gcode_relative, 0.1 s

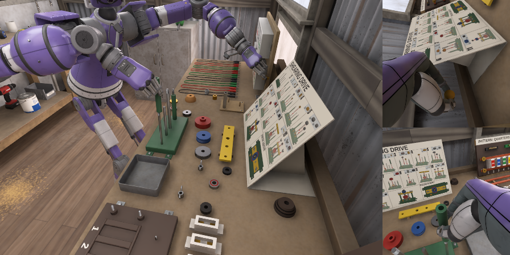R 525 -180 234, 5 57 -82, 99 -14 -3, 5, tips 16 32 124, 16 59 125, 6 45 62, -10 43 56. L 678 332 153, 63 34 -70, -56 82 -11, 7, tips 15 -31 124, 15 -61 125, 7 -45 63, -10 -43 56. Base. Camera 970 -607 529, -49 66 -58, 81 59 0

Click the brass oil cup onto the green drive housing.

T1 G91 G1 X0.0 Y0.0 Z0.8 A0.0 B0.0 C0.0 S0.0
T2 G91 G1 X0.0 Y0.0 Z0.0 A0.0 B0.0 C0.0 S0.0
